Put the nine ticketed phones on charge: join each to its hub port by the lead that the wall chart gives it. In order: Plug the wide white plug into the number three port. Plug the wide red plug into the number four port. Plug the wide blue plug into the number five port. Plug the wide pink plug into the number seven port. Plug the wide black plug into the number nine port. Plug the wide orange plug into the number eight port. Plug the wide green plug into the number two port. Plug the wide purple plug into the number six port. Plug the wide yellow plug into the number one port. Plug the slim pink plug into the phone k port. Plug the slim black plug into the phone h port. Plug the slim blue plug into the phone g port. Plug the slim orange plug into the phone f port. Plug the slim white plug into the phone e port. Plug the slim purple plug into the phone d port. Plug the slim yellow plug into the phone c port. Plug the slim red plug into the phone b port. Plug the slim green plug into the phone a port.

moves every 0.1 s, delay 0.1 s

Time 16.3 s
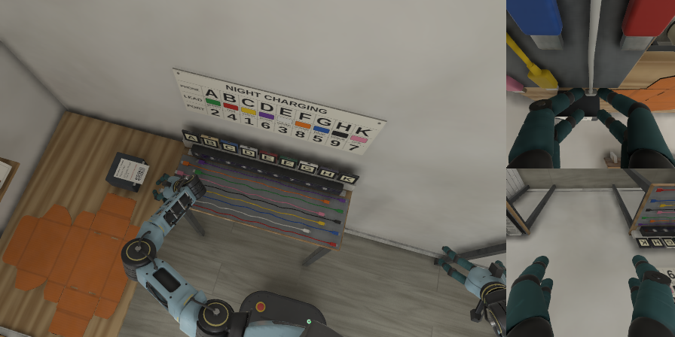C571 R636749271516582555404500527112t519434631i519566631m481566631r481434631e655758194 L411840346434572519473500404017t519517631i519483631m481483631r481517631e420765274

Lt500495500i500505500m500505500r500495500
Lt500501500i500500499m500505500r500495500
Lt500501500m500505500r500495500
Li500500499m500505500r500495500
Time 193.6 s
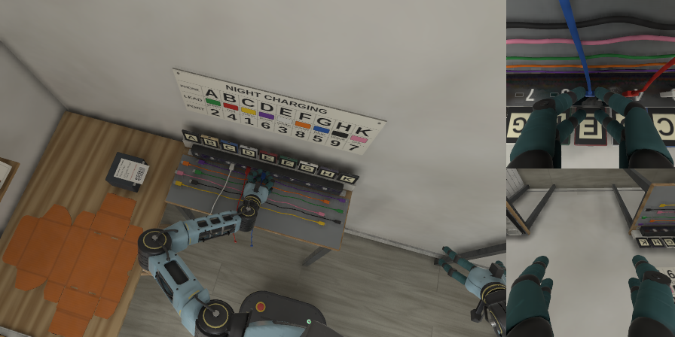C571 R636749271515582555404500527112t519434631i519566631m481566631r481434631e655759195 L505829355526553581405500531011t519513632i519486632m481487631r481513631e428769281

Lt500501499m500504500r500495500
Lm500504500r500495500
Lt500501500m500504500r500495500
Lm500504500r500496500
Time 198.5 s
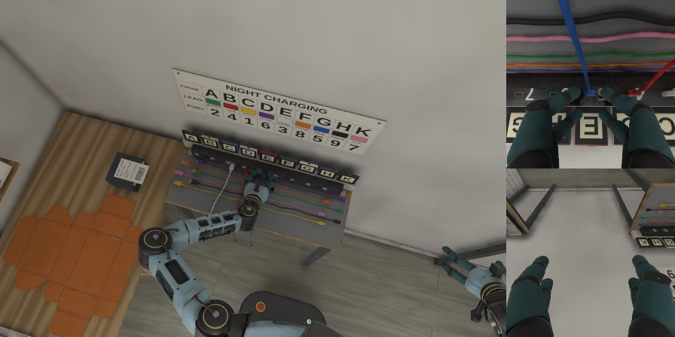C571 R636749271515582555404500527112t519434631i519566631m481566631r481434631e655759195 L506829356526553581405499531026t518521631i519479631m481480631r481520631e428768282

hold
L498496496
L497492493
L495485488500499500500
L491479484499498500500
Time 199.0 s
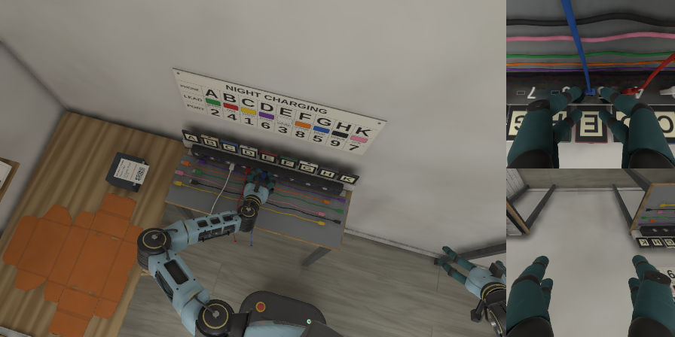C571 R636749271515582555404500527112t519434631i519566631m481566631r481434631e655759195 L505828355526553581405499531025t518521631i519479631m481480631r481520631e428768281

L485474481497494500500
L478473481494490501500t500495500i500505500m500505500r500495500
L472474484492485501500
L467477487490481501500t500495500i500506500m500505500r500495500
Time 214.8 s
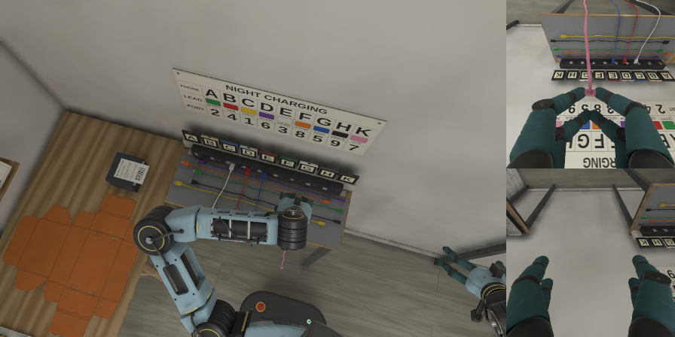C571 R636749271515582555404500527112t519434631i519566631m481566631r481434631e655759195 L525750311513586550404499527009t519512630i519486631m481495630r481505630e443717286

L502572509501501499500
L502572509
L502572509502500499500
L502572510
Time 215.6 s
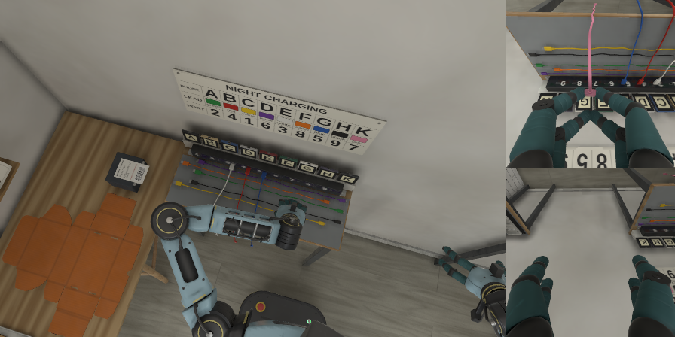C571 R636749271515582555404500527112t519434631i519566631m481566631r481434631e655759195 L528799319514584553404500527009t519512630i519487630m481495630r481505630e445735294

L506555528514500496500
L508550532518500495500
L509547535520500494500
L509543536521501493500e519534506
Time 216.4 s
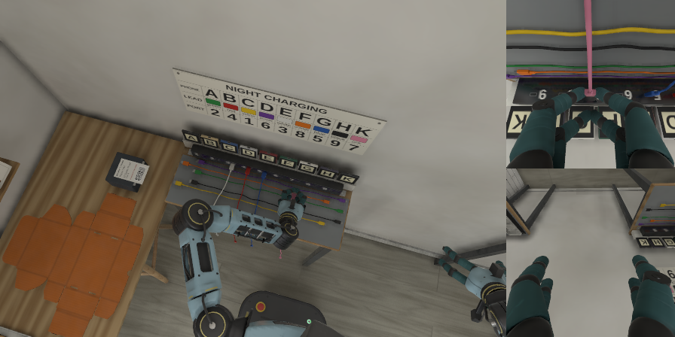C571 R636749271516582555404500527112t519434631i519566631m481566631r481434631e655759195 L534828339522559578404500527009t519512630i519487630m481495630r481505630e455755299

L501508509
hold
Lt500483492i500529482m500525484r500475484
L499500501t500489496i500521489m500517491r500484491
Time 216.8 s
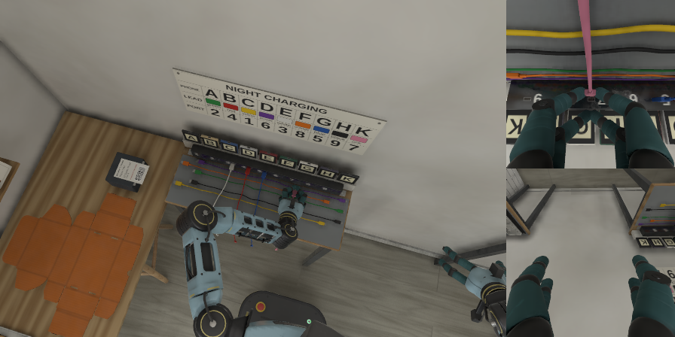C571 R636749271515582555404500527112t519434631i519566631m481566631r481434631e655759195 L534831342523554581404500528009t519512630i519487630m481495630r481505630e458759299

Lt500491497i500519491m500514493r500486493
hold
Li500518491m500515492
hold
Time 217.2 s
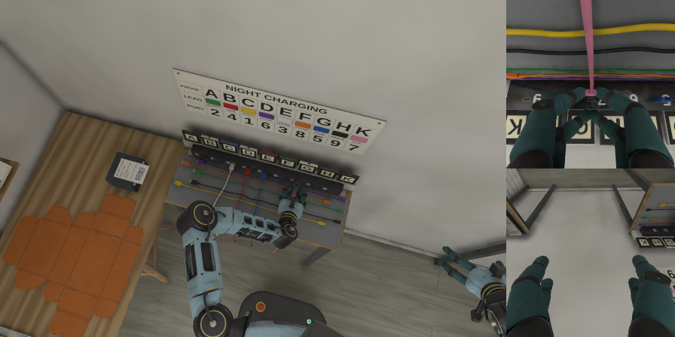C571 R636749271515582555404500527112t519434631i519566631m481566631r481434631e655759195 L534831342524553581404500528011t519513631i519487630m481494630r481505630e458759299

L498499500
hold
hold
hold
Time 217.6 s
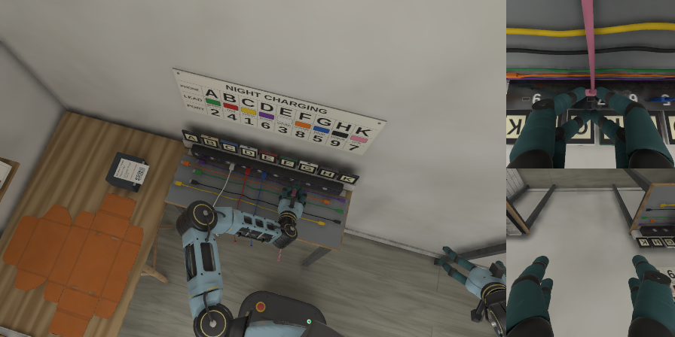C571 R636749271515582555404500527112t519434631i519566631m481566631r481434631e655759195 L534831342523553581404500528010t519514631i519487630m481494630r481505630e458759299

hold
hold
hold
hold
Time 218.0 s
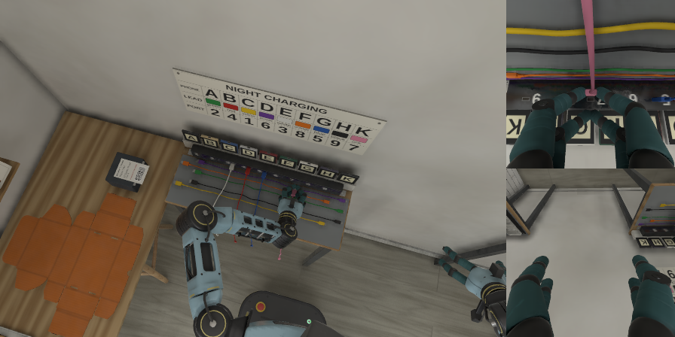C571 R636749271515582555404500527112t519434631i519566631m481566631r481434631e655759195 L534831342523553581404500528010t519514631i519487630m481494630r481505630e457759299

hold
hold
hold
hold
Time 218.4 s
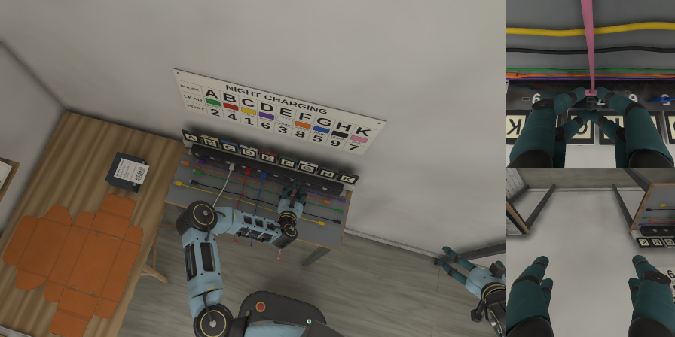C571 R636749271515582555404500527112t519434631i519566631m481566631r481434631e655759195 L534831342523553581404500528010t519514631i519487630m481494630r481505630e457759299

hold
Lt500489495i500517492
hold
hold
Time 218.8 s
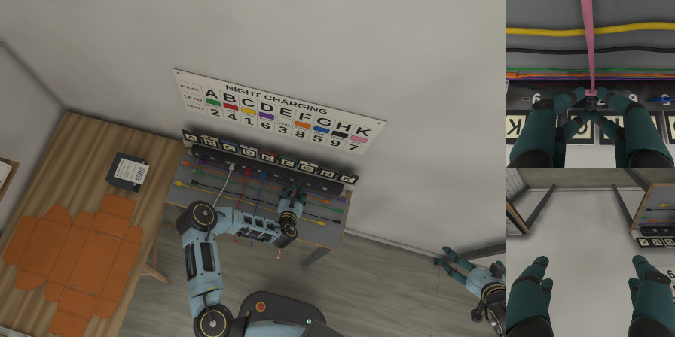C571 R636749271515582555404500527112t519434631i519566631m481566631r481434631e655759195 L534831342523553581404500528011t519514631i519487630m481494630r481505630e457759299

hold
hold
hold
hold
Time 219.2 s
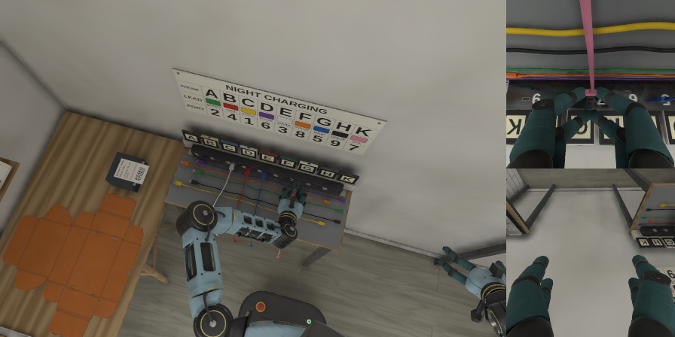C571 R636749271515582555404500527112t519434631i519566631m481566631r481434631e655759195 L534831342523553581404500528011t519513631i519487630m481494630r481505630e457759299

hold
hold
hold
hold
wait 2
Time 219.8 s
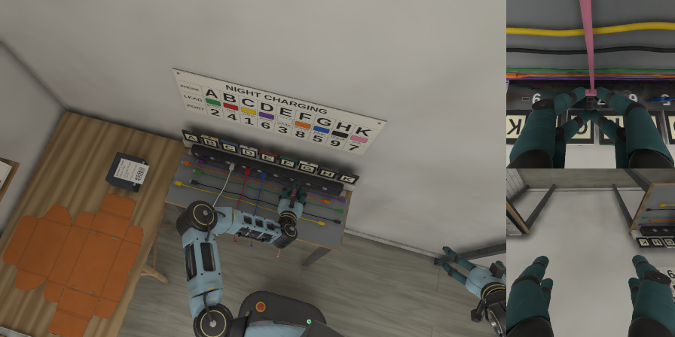C571 R636749271515582555404500527112t519434631i519566631m481566631r481434631e655759195 L534831342523553581404500528011t519513631i519487630m481494630r481505630e457759299

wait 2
L500498502500499500500
L501497505
L502496508500498501500
L503495511
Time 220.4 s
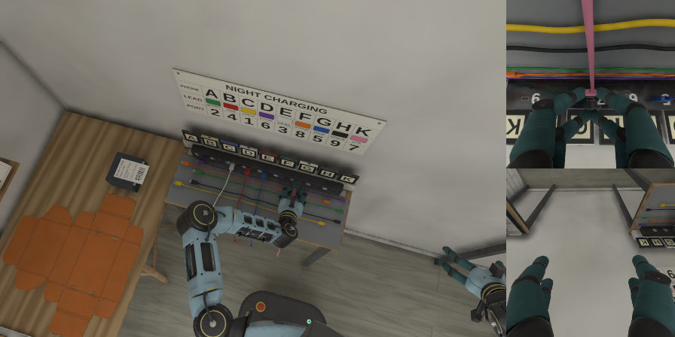C571 R636749271515582555404500527112t519434631i519566631m481566631r481434631e655759195 L534831343523554581404500527011t519513631i519487630m481494630r481505630e458759299

L503495511
L502496510500499500500
L502497508
L501498507
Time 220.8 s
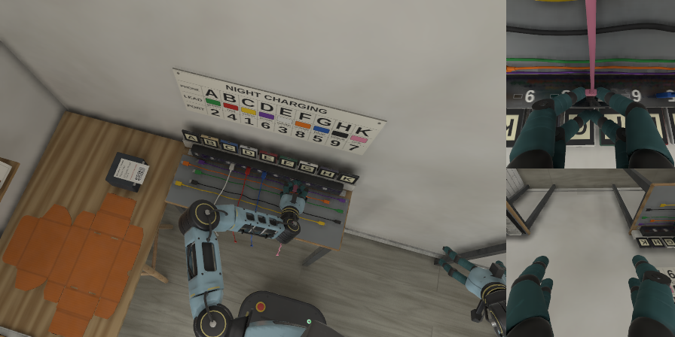C571 R636749271515582555404500527112t519434631i519566631m481566631r481434631e655759195 L535830346521554582403499526011t519513631i519487630m481494630r481505630e459759300

L501499505
L500500504
Lt500487495i500519491m500517491r500484491
Lt500485494i500522489m500520488r500480488
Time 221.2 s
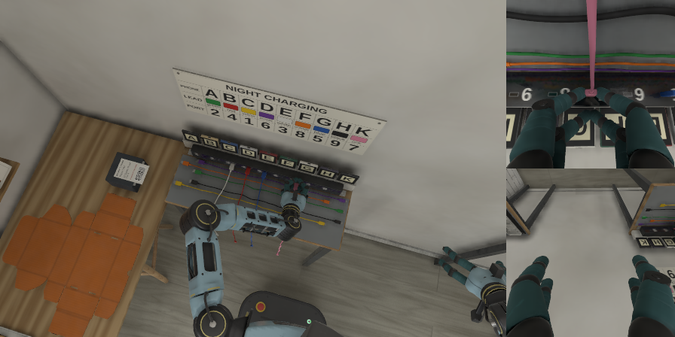C571 R636749270515582555404500527112t519434631i519566631m481566631r481434631e655759195 L536829348521554582403499526010t519513631i519487630m481494630r481505630e460759300

Lt500482492i500525486m500523485r500477485
Lt500480491i500528484m500526483r500474483
Lt500478489i500531481m500529480r500471480
L500499502t500476487i500534478m500531477r500469477
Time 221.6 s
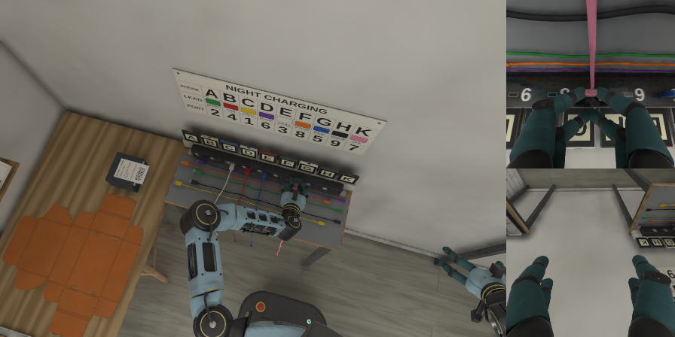C571 R636749270515582555404500527112t519434631i519566631m481566631r481434631e655759195 L536829348521554581403499526010t519513631i519487630m481495630r481505630e460759300

L500499503
L500499505
L501500506t500477488
L501500507
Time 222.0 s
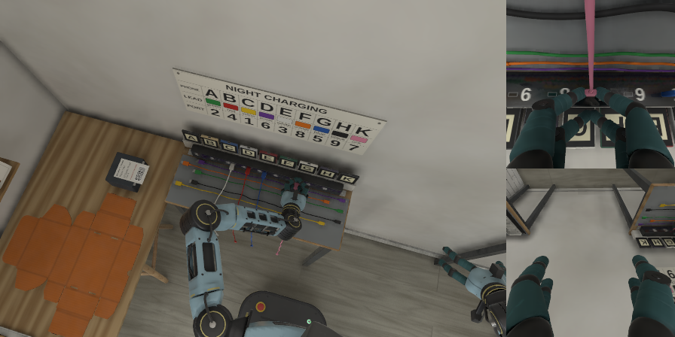C571 R636749270515582555404500527112t519434631i519566631m481566631r481434631e655759195 L536829348521554581403499526009t519513630i519487630m481495630r481505630e460759300

L501500508
L501500508
L501500508
L501499509
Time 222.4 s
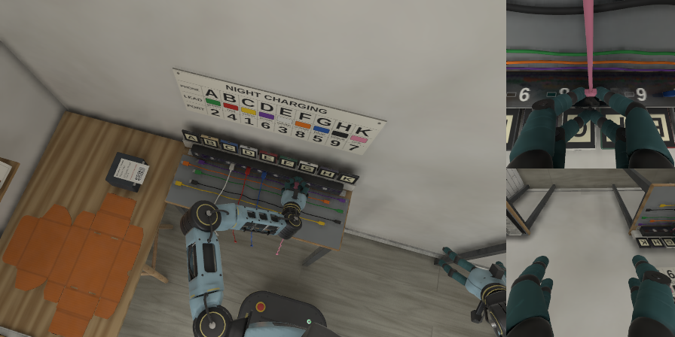C571 R636749270515582555404500527112t519434631i519566631m481566631r481434631e655759195 L536829349521555581403499526009t520512630i519487630m481495630r481505630e461759300

L501499509
L501500510
L501500508
hold
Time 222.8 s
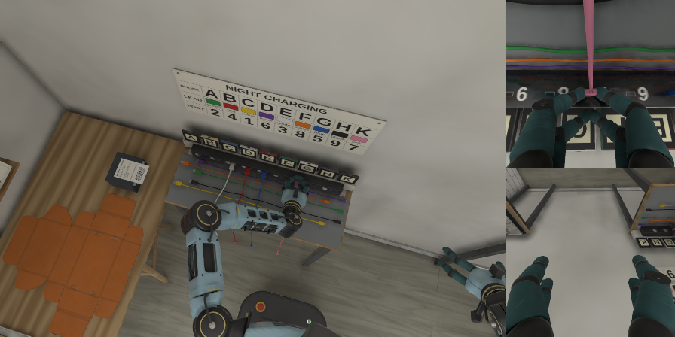C571 R636749270515582555404500527112t519434631i519566631m481566631r481434631e655759195 L537829350521555581403499526009t520513630i519487630m481495630r481505630e461759300

hold
hold
hold
L501500505
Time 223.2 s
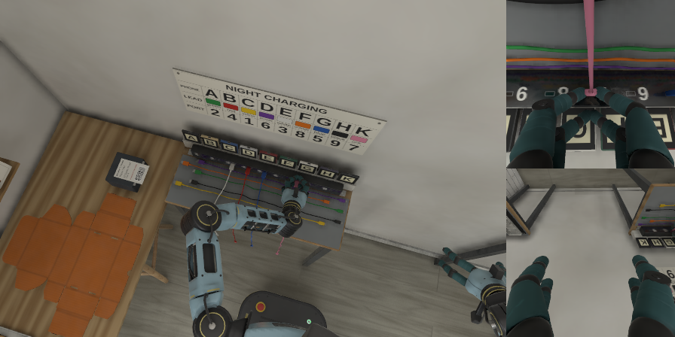C571 R636749270515582555404500527112t519434631i519566631m481566631r481434631e655759195 L537829350521555581403499526009t520513630i519487630m481495630r481505630e461759300

L500500503
L499500501
L499500500t499477488i501534478e502497501
L499500500i501534478e503498501
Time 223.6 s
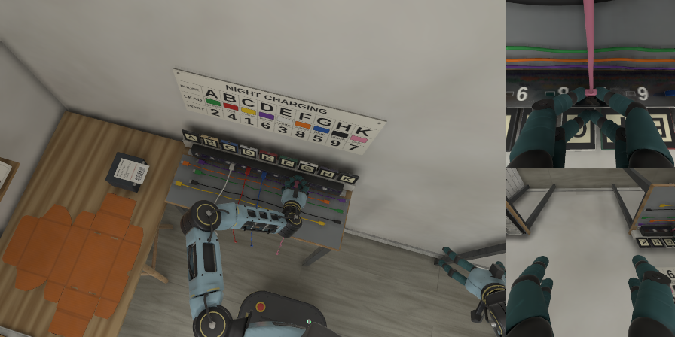C571 R636749270515582555404500527112t519434631i519566631m481566631r481434631e655759195 L537829350521555581403499526009t519513630i519487630m481495630r481505630e461759300

Lt499482492i501527485m500525484r500476484e503498501
Lt500494498i500510496m500509496r500491496
Lt500501500i500499500m500499500r500501500
Lt501503500i500497500m500497500r500503500
Lt500505500i500495500m500495500r500505500
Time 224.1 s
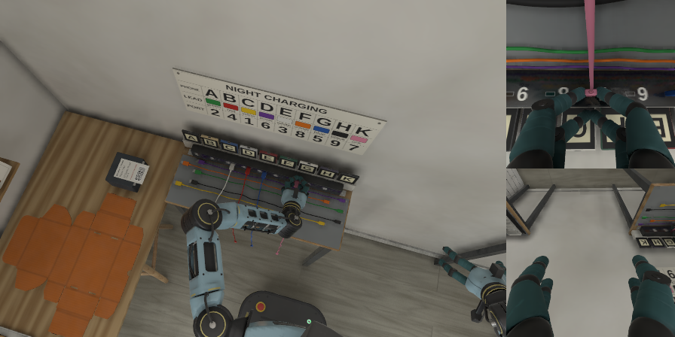C571 R636749271515582555404500527112t519434631i519566631m481566631r481434631e655759195 L537829350521554581403499526011t519514631i519486630m481494630r481506630e461758300

Lt500508500i500491500m500488500r500512500
Li500492501r500512501
Lt499502501i500497501m500490501
Lt499499500
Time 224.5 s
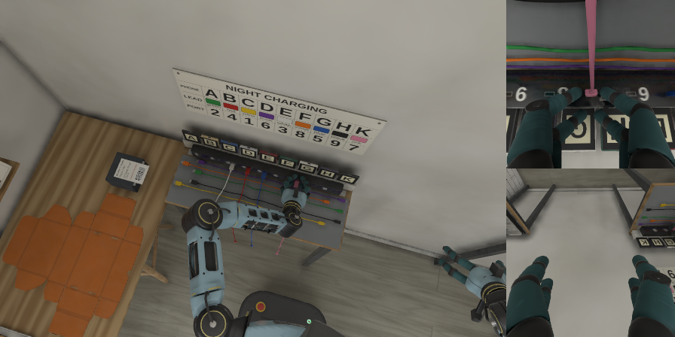C571 R636749271515582555404500527112t519434631i519566631m481566631r481434631e655759195 L537829351521554582403499526023t519520631i519481630m481487631r481513630e461758300

Lr500503500
hold
hold
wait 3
L498496496
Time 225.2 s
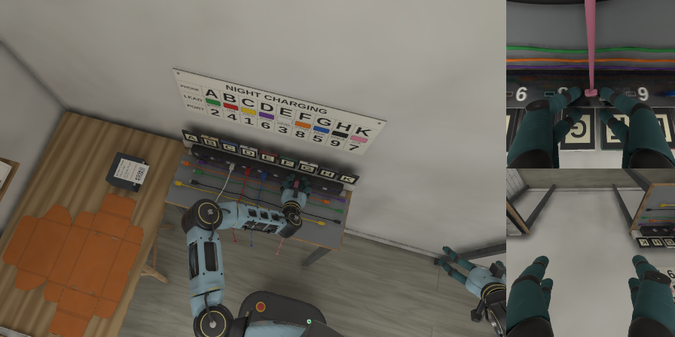C571 R636749271515582555404500527112t519434631i519566631m481566631r481434631e655759195 L537829350521554582403499525025t518520631i519479631m481480631r481521631e461758300

L497492493
L494485487500499500500
L489478482499498500500
L479473478496494500500
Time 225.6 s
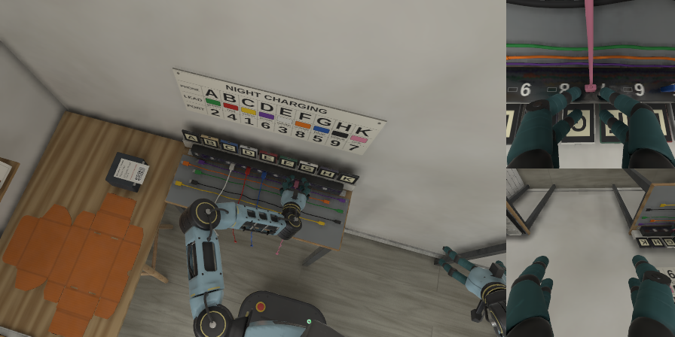C571 R636749271515582555404500527112t519434631i519566631m481566631r481434631e655759195 L536827348521554582403499525025t518520631i519479631m481480631r481521631e460757300

L469471476494490501500t500496500i500505500m500506500r500496500
L459473478491485500500
L452476481490481500500t500496500i500505500r500496500
L451483488491478499500t500496500i500505500m500506500r500496500e474489491
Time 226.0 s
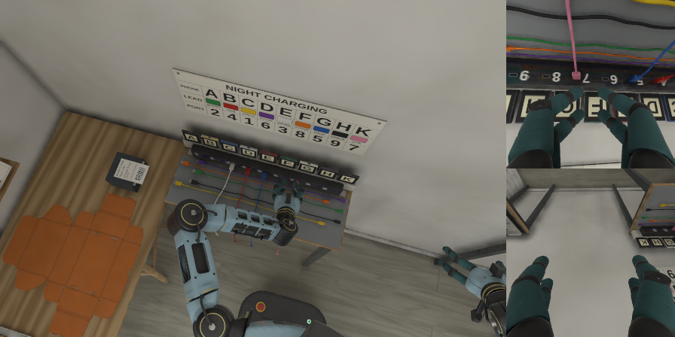C571 R636749271515582555404500527112t519434631i519566631m481566631r481434631e655759195 L528819342514558580401500517020t518518631i519482631m481483631r481518631e452752299

L453489495492477499500t500496500i500505500m500506500r500496500e480492492
L457495501493476498500t500496500i500505500r500496500e485496494
L459498504494475497500t500496500i500505500r500496500e488499495
L459500506495474497500t500496500i500503500r500496500e490500495
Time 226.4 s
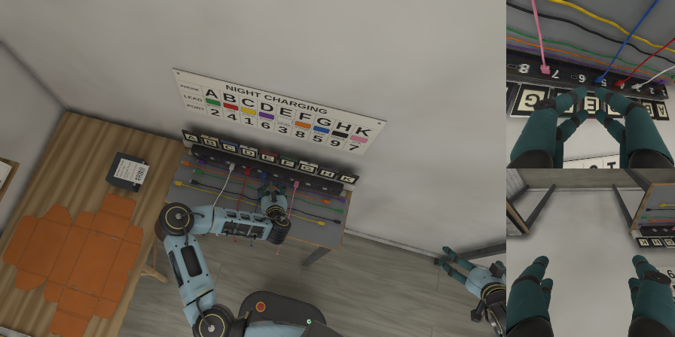C571 R636749271515582555404500527112t519434631i519566631m481566631r481434631e655759195 L511815339494566575401502490009t518513631i519488631m481490631r481514631e444749296

L459500507495474497500t500497499i500505498m500505498r500496499
L459500507495475497500t500492497i500513494m500513494r500487495
L460501507495475497500t500498500i500504499m500503499r500497499
L460501507496475497500t500495498i500508497m500507497r500492497
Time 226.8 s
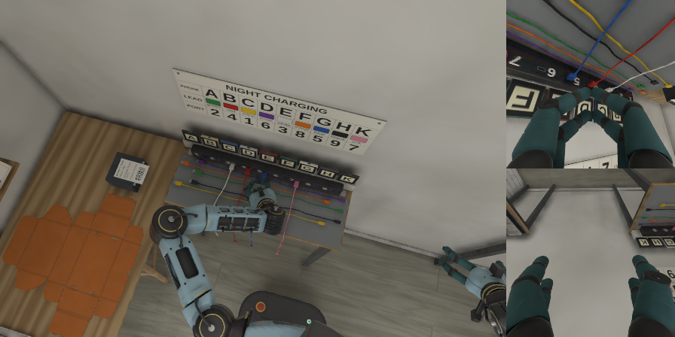C571 R636749271515582555404500527112t519434631i519566631m481566631r481434631e655759195 L498815342477571566407505463000t518507630i519495629m481495629r481508630e440749294

L460501508496475497500t500502501i500496502m500495501r500502501
L460501508495475497500
L460501507495475497500m500496501
L460500507495475497500m500498501r500501501e494498497
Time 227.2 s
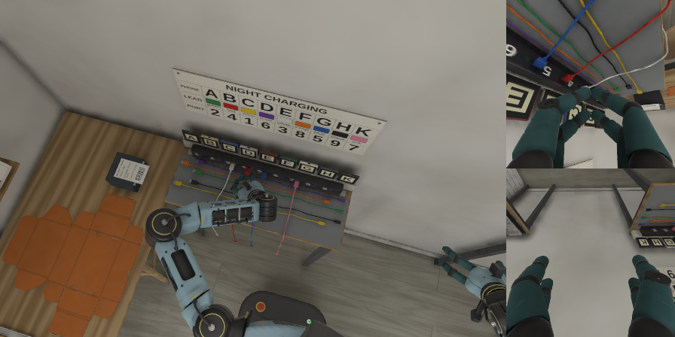C571 R636749271515582555404500527112t519434631i519566631m481566631r481434631e655759195 L485816344463575554421505439001t518509631i519492630m481492630r481509630e437750292

L460500508496475497500
L460500508496475497500
L460500508495475497500
L460501508495476497500
